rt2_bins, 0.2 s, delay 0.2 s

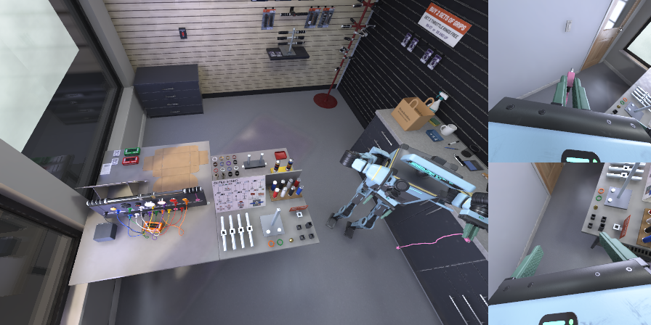R 477 -182 478, 63 -20 -75, -31 -95 -1, 108. L 489 176 653, 90 0 -44, 1 -100 1, 12. Base. Camera 1326 -621 1642, -49 -29 -82, -55 84 3

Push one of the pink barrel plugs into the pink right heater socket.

0 128 128 128 128 128 128 4 128 128 128 128 128 128 254 131 130 127
